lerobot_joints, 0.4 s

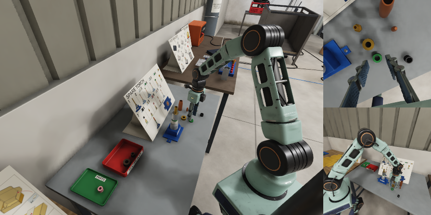R joints 13 36 6 102 -4 42 -28, 523 -70 54, 0 1 -100, 39 -92 0, 48. Torso joints 303. Base. Camera -54 491 721, 68 -40 -62, -49 -87 3
{"j1.pos": 12.5, "j2.pos": 35.7, "j3.pos": 5.5, "j4.pos": 102.5, "j5.pos": -4.3, "j6.pos": 41.8, "j7.pos": -27.6, "grip.pos": 35, "t1.pos": 303.5, "forward.pos": 0.0, "left.pos": 0.0, "turn_left.pos": 0.0}

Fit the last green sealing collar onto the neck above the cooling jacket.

{"j1.pos": 12.4, "j2.pos": 36.7, "j3.pos": 5.4, "j4.pos": 102.4, "j5.pos": -4.4, "j6.pos": 40.8, "j7.pos": -27.5, "grip.pos": 35, "t1.pos": 303.4, "forward.pos": 0.1, "left.pos": 0.1, "turn_left.pos": 0.0}
